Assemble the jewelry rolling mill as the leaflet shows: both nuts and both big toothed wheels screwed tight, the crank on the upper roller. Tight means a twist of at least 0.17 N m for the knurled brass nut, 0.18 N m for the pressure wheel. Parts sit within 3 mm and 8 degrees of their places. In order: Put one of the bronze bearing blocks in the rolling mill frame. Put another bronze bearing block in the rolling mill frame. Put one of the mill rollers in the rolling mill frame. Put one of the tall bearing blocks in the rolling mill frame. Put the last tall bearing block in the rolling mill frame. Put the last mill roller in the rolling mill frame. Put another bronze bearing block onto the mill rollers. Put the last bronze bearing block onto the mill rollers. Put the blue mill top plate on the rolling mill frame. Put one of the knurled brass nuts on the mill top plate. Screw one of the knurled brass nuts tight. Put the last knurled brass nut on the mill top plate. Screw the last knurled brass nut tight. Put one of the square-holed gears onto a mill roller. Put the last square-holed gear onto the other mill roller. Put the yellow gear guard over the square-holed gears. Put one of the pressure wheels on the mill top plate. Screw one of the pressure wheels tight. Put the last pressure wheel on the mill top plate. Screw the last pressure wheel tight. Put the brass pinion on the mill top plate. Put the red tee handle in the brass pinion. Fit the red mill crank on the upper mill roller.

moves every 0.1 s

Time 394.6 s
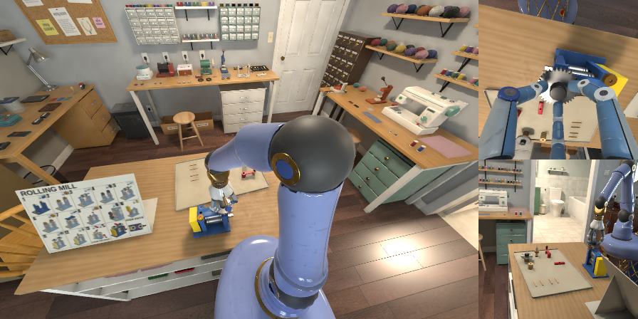C545 R485651331501600500400501503037t500473647i523513647m476513647e524534284

R501500500500444500500
R500500500500445500500
R499499500500444500500
R500499500500444500500
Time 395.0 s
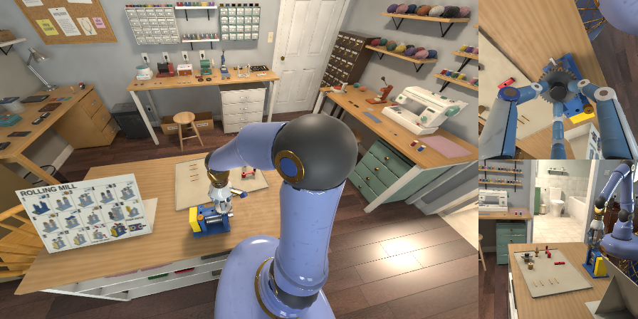C545 R485650331501600500431500428037t500473647i523513647m476513647e525534285

R500500500500445500500
R500500500500445500500
R500500500501444500500
R501500500501444500500
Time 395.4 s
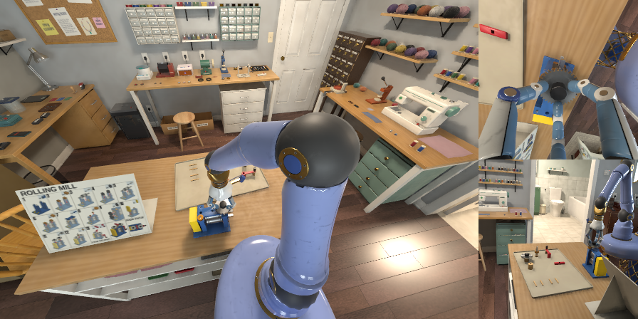C545 R485651331501600500508500400037t500473647i523513647m476513647e526534286

R501500500500444500500
R500500500500457500500
R500500500500479500500
hold
